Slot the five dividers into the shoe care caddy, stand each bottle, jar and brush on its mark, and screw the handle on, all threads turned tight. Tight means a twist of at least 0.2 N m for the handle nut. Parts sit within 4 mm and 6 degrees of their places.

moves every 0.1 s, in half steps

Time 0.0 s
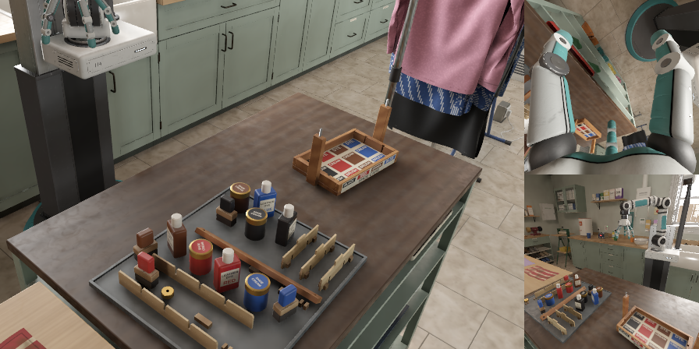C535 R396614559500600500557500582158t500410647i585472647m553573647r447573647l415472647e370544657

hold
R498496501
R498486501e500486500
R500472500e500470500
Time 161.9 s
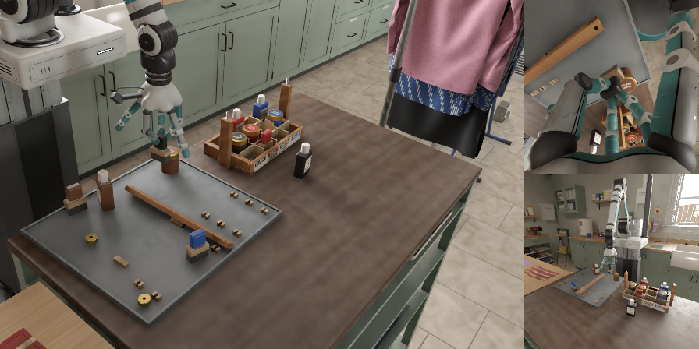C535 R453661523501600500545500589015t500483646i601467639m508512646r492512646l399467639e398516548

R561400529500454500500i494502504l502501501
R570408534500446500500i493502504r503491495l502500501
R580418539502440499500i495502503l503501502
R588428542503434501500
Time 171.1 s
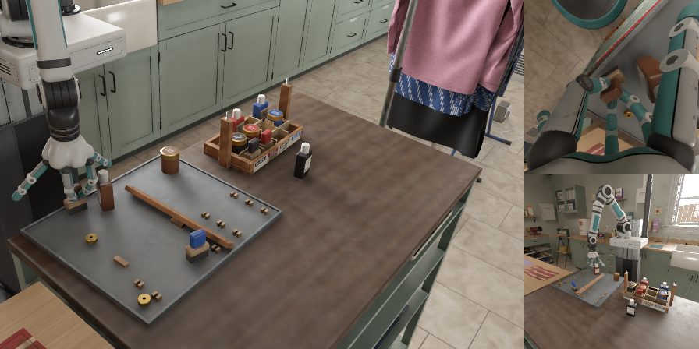C535 R408682485500600501571501429018t500483648i609465633m510514647r491513648l387464629e391525518

R498496501t500513493i497501503m494492495r505493494l506502505
R498482501i495501504m495492495l506502505
R498462501i495501504r504491495l506502505
R499430503i496501503m497492496l506502505
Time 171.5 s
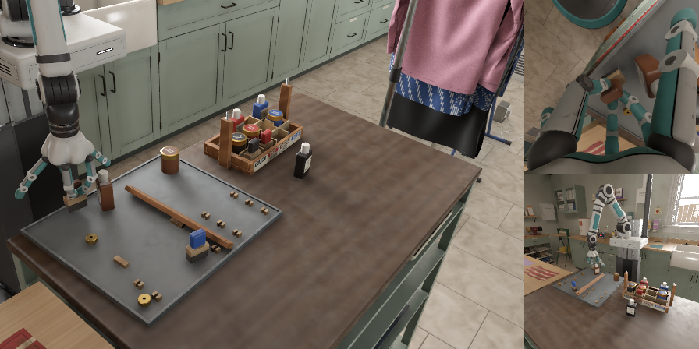C535 R409680485500600501571500429016t500484647i605466636m508514646r492514646l393465634e389522521

R502404504499498498500i496501503r503491496l506502504
R513392512500488500500l506502504
R529392525500476500500i498501501l507502504
R551402540500458500500m498491496l507502504
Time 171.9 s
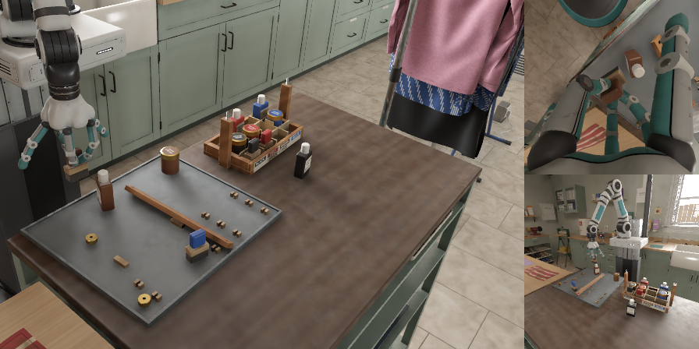C535 R412656488501600500577499436016t500484647i600467640m508514646r492513646l402468640e380512541

R569414554501444502500r502491495l507502504
R581428562503434501500i496501502l506502503
R590440567502428499500i495502503l505502503
R596454571502424499500i494502503r502491496
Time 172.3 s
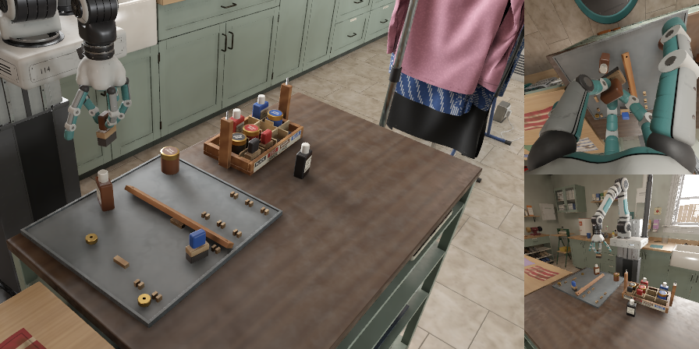C535 R429640501500600500598500478015t500484647i596469642m509513646r492513646l409471644e375509555

R599462574502420499500
R599472574502418499500i496501502
R600478576502418499500i496501502m498491496
R603484577502418499500
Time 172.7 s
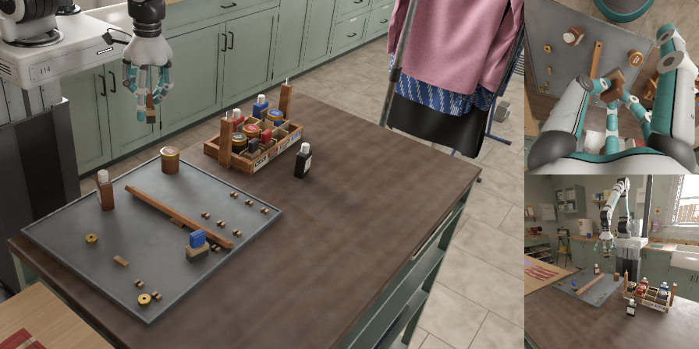C535 R450633518499600499593501538016t500484647i591470644m509513646r492513646l411471645e379509557

R603490577504418498500
R603498577504418498500m499491496r501490495
R603502577502416499500
R603508577502416499500
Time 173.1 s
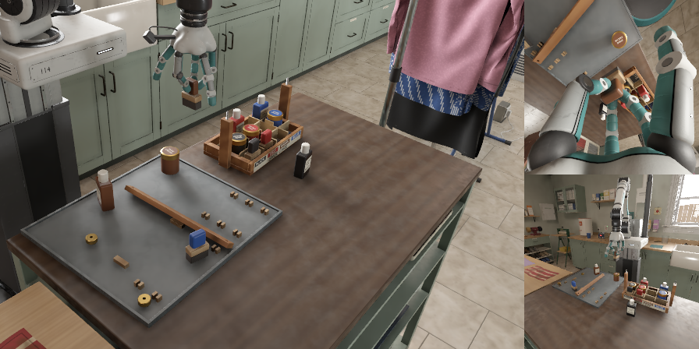C535 R473632535499600500553501585015t500484647i589471645m509513646r492513646l411471645e391512557

R603514577502418499500
R601520578501418497500
R600524576501418497500
R597532575502420499500t500512493r500491496
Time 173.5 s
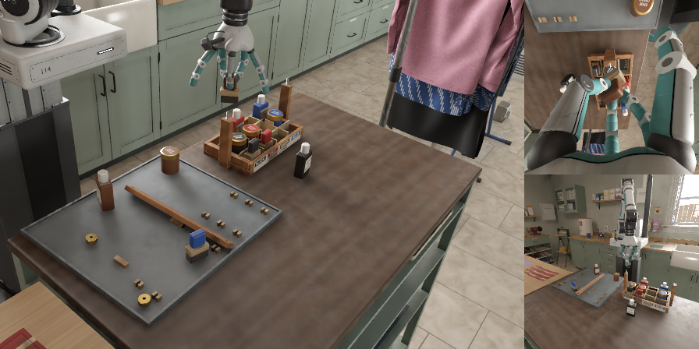C535 R495636552499600499494501600015t500484647i589471645m509513646r492513646l411471645e409519560

R597540573502422499500
R594552572501424497500
R589562570501426497500
R579574563501434497500
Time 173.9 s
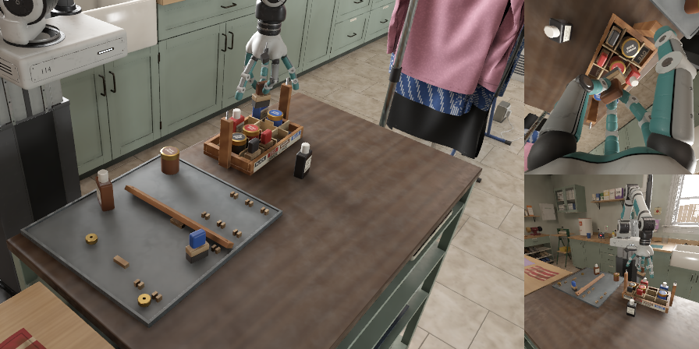C535 R515646568499600499441500581016t500484647i589471645m509513646r491513646l411471645e427533565

R569584554501442497500
R548586539502458499500m500491496
R529578523502474499500
R513558510501486497500
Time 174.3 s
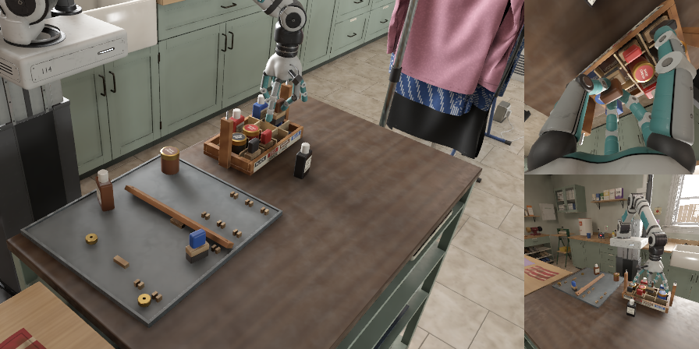C535 R527664577498600499418499558015t500484647i589471645m509513646r491513646l411471645e440548570

R504540505
R499524503
R498512501
R497504499
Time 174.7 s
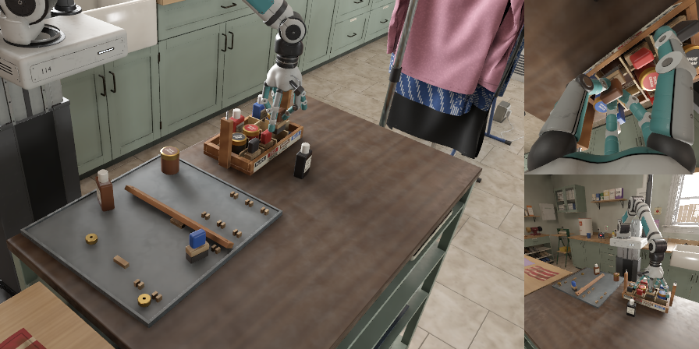C535 R528670577499600500417500556015t500484647i589471645m509513646r491513646l411471645e442552570

Rt500513493m501491497r499491497
hold
hold
hold
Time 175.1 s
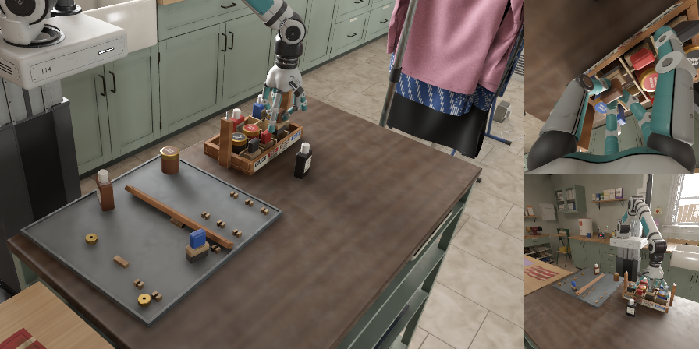C535 R528670577499600500417500556016t500484647i589471645m509513646r491513646l411471645e442552570

hold
hold
R495498498
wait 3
R498504501
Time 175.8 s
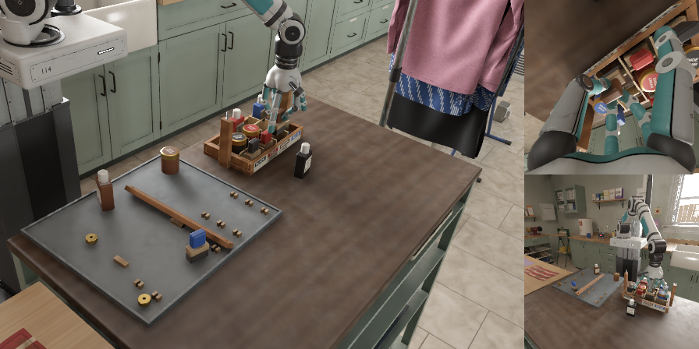C535 R528670577499600500417500556016t500484647i589471645m509513646r491513646l411471645e442552570

R499514503501498497500
R498526501
R498534501
R497534499
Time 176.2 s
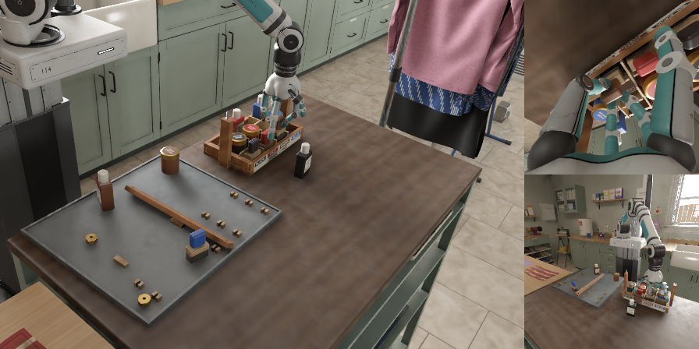C535 R528677577500600500416500555016t500484647i589471645m509513646r491513646l411471645e444555570

R497526499
R497514499
R496508500t500510495m500494498r500494498
Rt500503498m500498499r500498499
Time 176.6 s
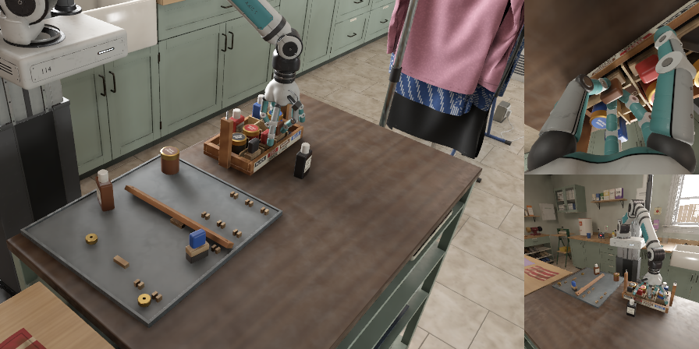C535 R528681577500600500416500555016t500484647i589471645m509513646r491513646l411471645e445557570

Rt500499500m501500500r499500500
Rm501500500r499500500
Rm501501500r499501500
Rt500500499m501501500
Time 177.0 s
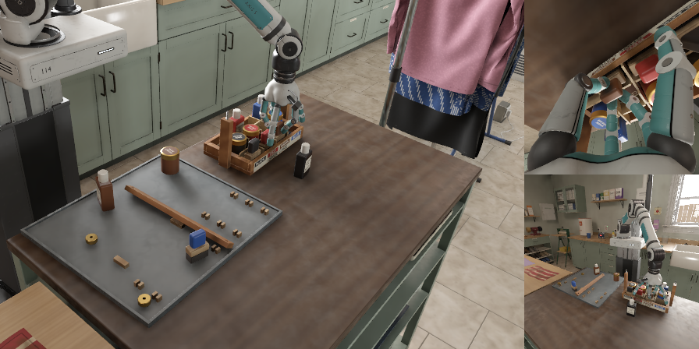C535 R528681577500600500416500555019t500482647i589471645m510514646r490514647l411471645e445557570

R497496499t500497500m502503500r498502500
Rt500496500m503503500r497503500
Ri502500499m502502500r498502500l498499499
R498496501i512496493l488496493
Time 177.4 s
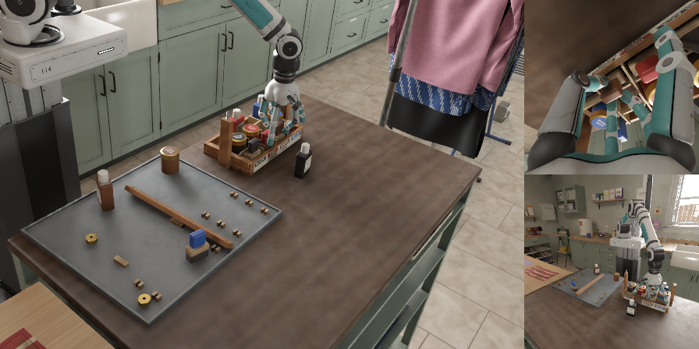C535 R528681577500600500416500555026t500478647i590471645m512517646r488517646l410471645e445557570

R498482501i515495491l485495491
R496464500i515495490m501501500r499501500l485495491
R490436496500504500500t500496499i512496491m503504500r497504500l488496491
R483414490500510500500t500492499i509497493m505507500r495507500l492497493
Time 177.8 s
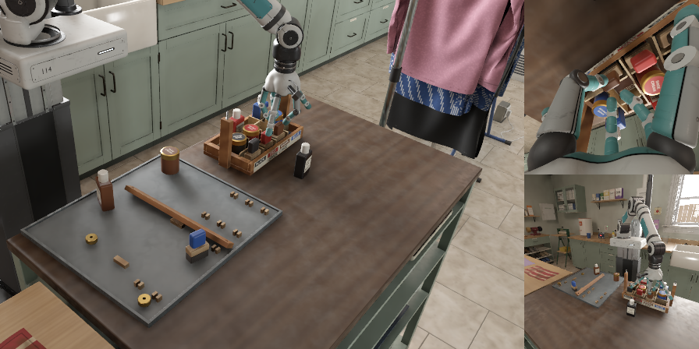C535 R527671577501600500418501557031t500476647i608465633m514519646r487519646l392465634e443552570

R463404478500522500500t500490500m506509500r493509500l496499497
R442406468500534500500t500490500m506509500r493509500l496499496
R424420457500546500500i501500499l496499496
R410436448501554502500
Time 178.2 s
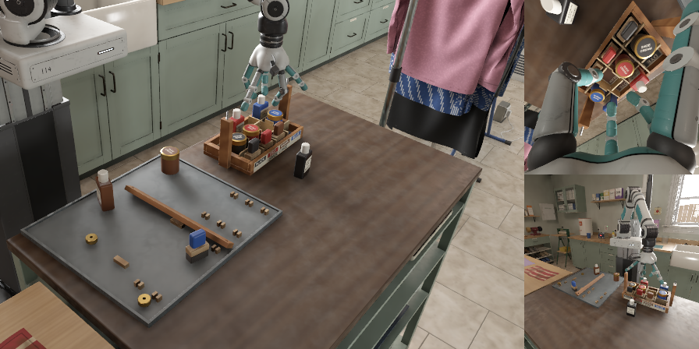C535 R514652569501600500437501578054t500465646i612464630m520528646r479528646l388464630e430535566

R399454444501560502500
R396468441501564502500i502499498
R393484438499564503500
R393496438499566503500
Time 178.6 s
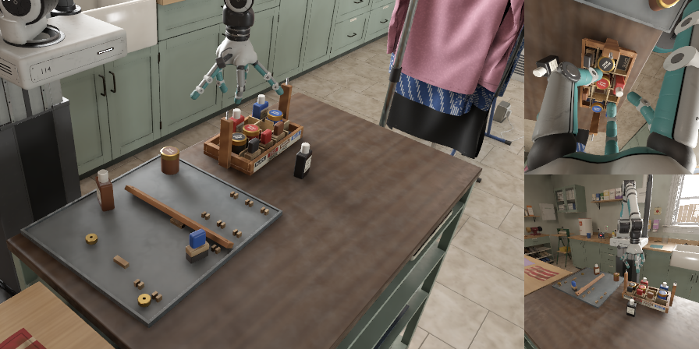C535 R492647556501600500480500598056t500464646i613463629m521529646r479529646l387464629e413522561

R393508438501566502500i501500499
R393520440501564502500
R397534443499562503500
R402548445498558501500
